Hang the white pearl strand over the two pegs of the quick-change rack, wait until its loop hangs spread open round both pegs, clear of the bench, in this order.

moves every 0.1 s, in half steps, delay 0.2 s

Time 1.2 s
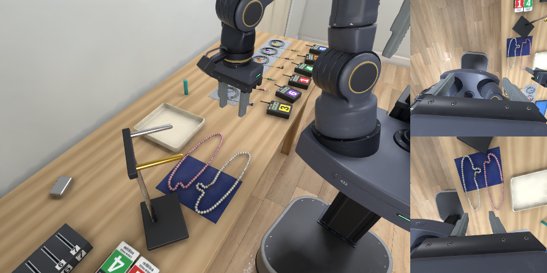C545 R516600372500600500424500565046e573497405 L566537312500600500428500569110e642494305

R499608499
R500600500499498501500
R500592500
R501568499
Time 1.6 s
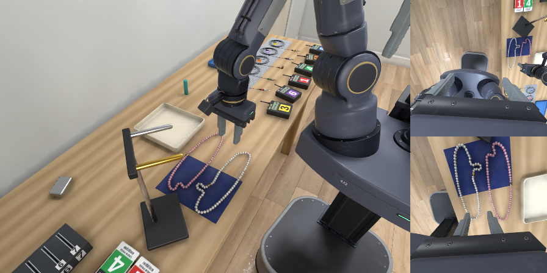C545 R515627372500600500423500564038e547502399 L566537312500600500428500569110e642494305

R503540500501500501497
R503518500
R503506500
hold
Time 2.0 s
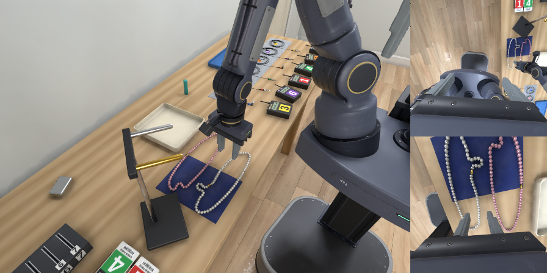C545 R515638371500600500423500564038e536507394 L566537312500600500428500569110e642494305

hold
hold
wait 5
R504508501
R506520503
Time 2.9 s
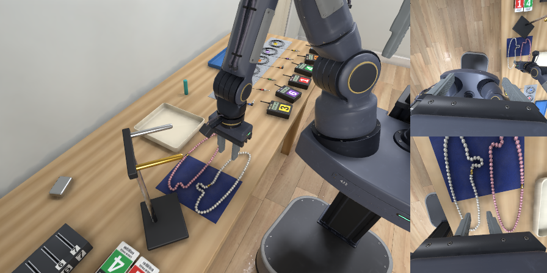C545 R515638371500600500423500564035e536507394 L566537312500600500428500569110e642494305

R504536504
R503544503499500501500
R503540503
R506526503
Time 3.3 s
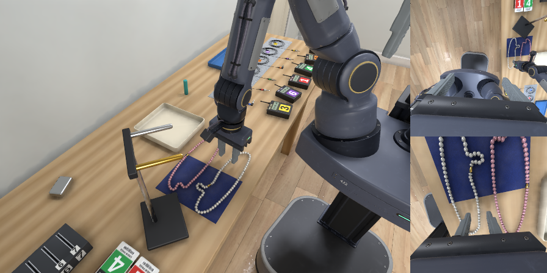C545 R515645372500600500423500564035e529512390 L566537312500600500428500569110e642494305

R504512501500502500500
hold
hold
R501498501500500500465
